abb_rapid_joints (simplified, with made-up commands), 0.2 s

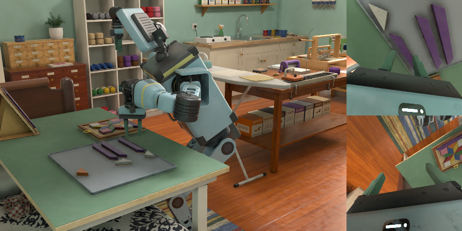R joints 52 128 17 108 140 -109 26, 293 -403 1196, 0 0 -100, 0 100 0, 110. L joints 120 74 -79 138 96 -96 -50, 357 303 903, 0 0 -100, 91 -41 0, 46. Torso joints 339. Base. Camera 646 1889 1455, -28 -92 -28, -96 29 -1
T_ROB_R: MoveAbsJ [51.6,127.9,16.9,108.0,139.5,-109.5,26.0], v10, fine, tool0;
T_ROB_R: g_MoveTo 110.0;
T_ROB_L: MoveAbsJ [120.1,74.1,-79.2,137.7,96.4,-96.4,-50.2], v10, fine, tool0;
T_ROB_L: g_MoveTo 46.3;
Set_torso [339.0];
Set_base [0.0,0.0,0.0];

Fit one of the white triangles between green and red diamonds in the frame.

T_ROB_L: MoveAbsJ [118.4,84.1,-78.6,138.3,95.7,-95.5,-42.2], v300, fine, tool0;
